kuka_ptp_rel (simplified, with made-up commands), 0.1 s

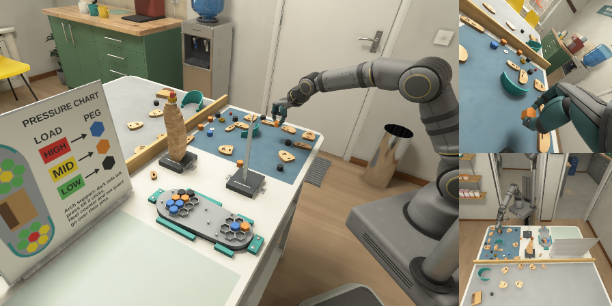R joints -35 33 -15 86 0 26 14, 583 216 86, 0 0 -100, 98 19 0, 8, tips 13 24 104, 13 53 105, 6 37 55. Torso joints 514. Base. Camera -219 756 596, 75 -33 -58, -36 -93 7

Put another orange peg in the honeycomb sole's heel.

PTP_REL {A1 0.24, A2 -3.77, A3 0.78, A4 5.17, A5 0.07, A6 -1.31, A7 -1.59}
GRIP(0.0)
SET_middle({middle_x 0.0, middle_y 1.0, middle_z -1.5})
